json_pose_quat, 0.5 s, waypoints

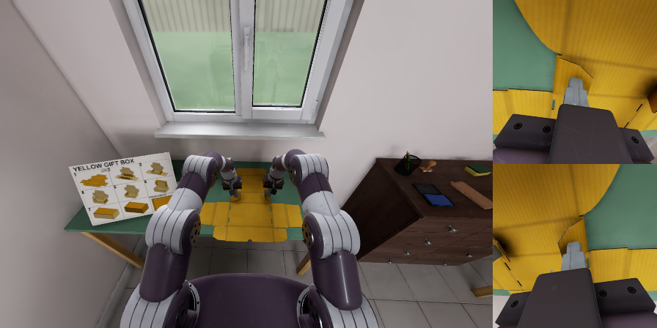R 556 -100 792, 1 15 -99, 1 -99 -15, 0. L 557 76 775, 1 -16 -99, 1 -99 16, 0. Base. Camera 27 2 1515, 72 2 -69, 3 -100 0
{"right": {"position": [0.556, -0.100, 0.792], "rotation": [0.073, -0.997, -0.004, -0.003], "gripper": 0.000}, "left": {"position": [0.557, 0.076, 0.775], "rotation": [0.080, 0.997, 0.006, 0.003], "gripper": 0.000}, "base": [0.000, 0.000, 0.000]}

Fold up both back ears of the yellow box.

{"right": {"position": [0.513, -0.164, 0.798], "rotation": [0.072, -0.997, -0.005, -0.003]}, "left": {"position": [0.536, 0.113, 0.802], "rotation": [0.069, 0.998, 0.007, 0.004]}}
